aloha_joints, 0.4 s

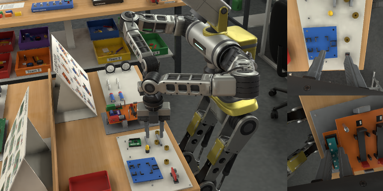R joints 101 15 -109 113 -86 71 10, 333 -6 49, 0 0 -100, 100 -9 0, 13. L joints 123 60 -122 101 -75 85 -74, 436 317 150, 0 0 -100, -94 34 0, 38. Torso joints 400. Base. Camera 769 1293 948, -25 -81 -53, -95 32 -5
[2.151, 1.044, -2.126, 1.768, -1.303, 1.480, -1.287, 0.34, 1.768, 0.259, -1.901, 1.964, -1.494, 1.242, 0.179, 0.12, 0.400, 0.000, 0.000, 0.000]

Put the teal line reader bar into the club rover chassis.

[2.151, 1.043, -2.125, 1.765, -1.301, 1.480, -1.288, 0.34, 1.763, 0.258, -1.906, 1.962, -1.502, 1.237, 0.181, 0.22, 0.400, 0.000, 0.000, 0.000]
